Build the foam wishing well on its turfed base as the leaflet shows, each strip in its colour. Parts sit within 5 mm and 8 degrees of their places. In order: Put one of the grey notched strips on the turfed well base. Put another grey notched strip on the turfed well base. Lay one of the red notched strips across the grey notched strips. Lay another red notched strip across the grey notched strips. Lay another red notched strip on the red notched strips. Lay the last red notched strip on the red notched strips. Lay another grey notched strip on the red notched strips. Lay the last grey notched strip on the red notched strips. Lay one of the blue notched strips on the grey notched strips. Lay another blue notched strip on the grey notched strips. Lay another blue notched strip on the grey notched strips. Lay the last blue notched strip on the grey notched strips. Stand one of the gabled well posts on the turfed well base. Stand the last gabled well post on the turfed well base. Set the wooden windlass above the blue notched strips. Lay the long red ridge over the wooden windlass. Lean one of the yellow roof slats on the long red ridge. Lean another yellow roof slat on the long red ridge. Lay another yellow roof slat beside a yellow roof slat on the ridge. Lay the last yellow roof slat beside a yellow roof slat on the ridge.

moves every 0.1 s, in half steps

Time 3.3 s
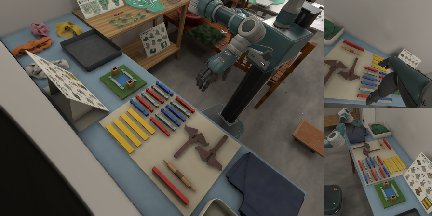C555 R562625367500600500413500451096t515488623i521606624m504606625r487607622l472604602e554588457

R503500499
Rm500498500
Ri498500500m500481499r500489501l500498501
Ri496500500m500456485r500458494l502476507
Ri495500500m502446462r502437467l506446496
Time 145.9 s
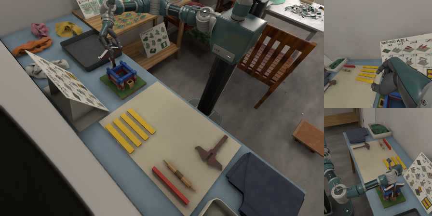C555 R453637430560558445431503428018t515524624i516569626m507544574r490540566l478539560e503626526

B512561501
B511556500
B509548500
B507539500
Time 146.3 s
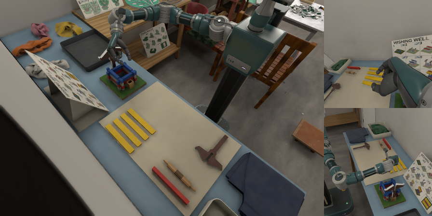C555 R467637409560558445431503428018t515524624i516569626m507544574r490540566l478539560e517626506

B505528500
B503516500
hold
hold
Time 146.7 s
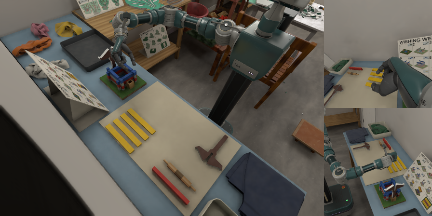C555 R472637402560558445431503428018t515524624i516569626m507544574r490540566l478539560e521626499

hold
hold
hold
hold
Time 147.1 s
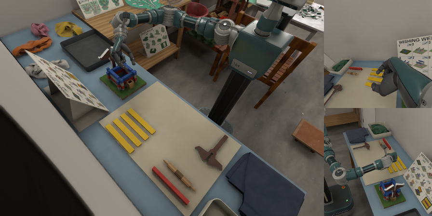C555 R472637403560558445431503428018t515524624i516569626m507544574r490540566l478539560e521626500

hold
hold
R525492485500492504500
R550490468499482506500
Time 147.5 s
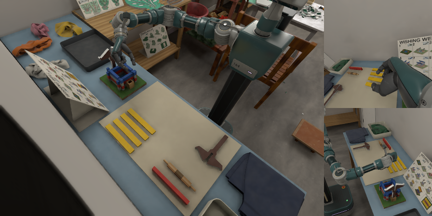C555 R473637402561558446432502426018t515524624i516569626m507544574r490540566l478539560e521626499

R577500448499472511500
R596518436499466513500
R605532430500462515500
R608538429500462515500
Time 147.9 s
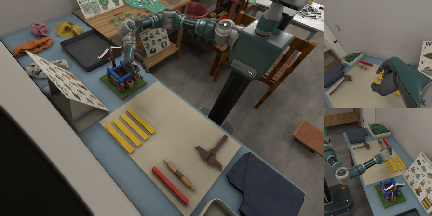C555 R492640390566564461452496413018t515524624i516569626m507544574r490540566l478539560e519629495

R608542429498462514500e482524459
R608544429498462514500e480526449
R607544431500462515500e479530440
R607546431500462515500e480534429
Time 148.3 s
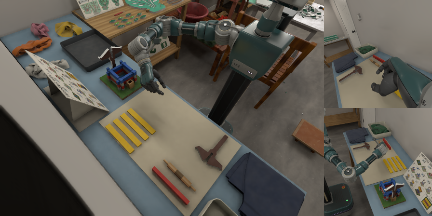C555 R514650375567571479479492403018t515524624i516569626m507544574r490540566l478539560e514635484

R605548430498462514500e482534424
R605550430498462514500
R604550431500462515500
R606550432500462515500
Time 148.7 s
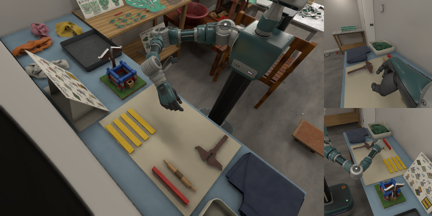C555 R536661361563578498508491401018t515524624i516569626m507544574r490540566l478539560e511642466

R606552432500462515500
R606556432498462514500e508526391
R606558432498462514500e516522389
R604558433498462514500e525522384
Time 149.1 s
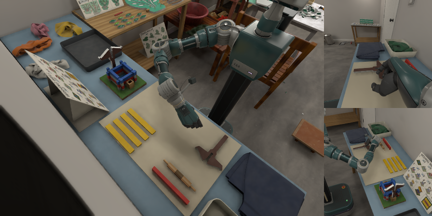C555 R557673347553584514537492407018t515524624i516569626m507544574r490540566l478539560e513648442

R603560435500462515500e537522383
R602564437500462515500e547520385
R596566441498464514500e554518393
R583568448498468514500
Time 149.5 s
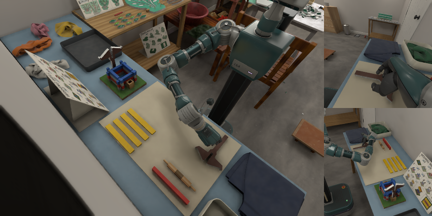C555 R578687334538589527562497421018t515524624i516569626m507544574r490540566l478539560e523652418

R558560465498476510500
R532548484497486505500
R511528496
hold
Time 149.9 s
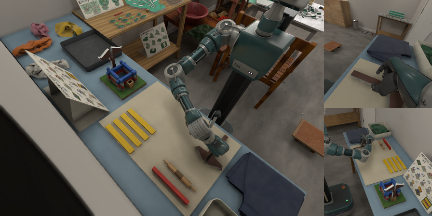C555 R585698330530590530571500430018t515524624i516569626m507544574r490540566l478539560e530656409

R503500499499500502500
hold
hold
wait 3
R500500500
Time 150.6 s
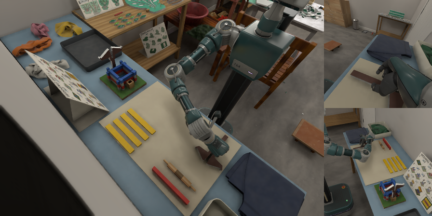C555 R585698329530591530571500430018t515524624i516569626m507544574r490540566l478539560e530656408

hold
hold
hold
R502506505
R503512508
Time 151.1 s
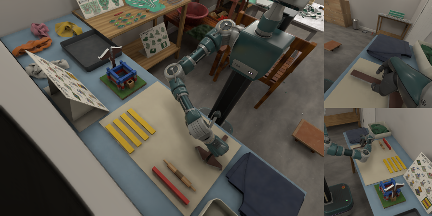C555 R585698330530591530571500430018t515524624i516569626m507544574r490540566l478539560e530656409

R504524506
R504530502
R502526501
R502516501
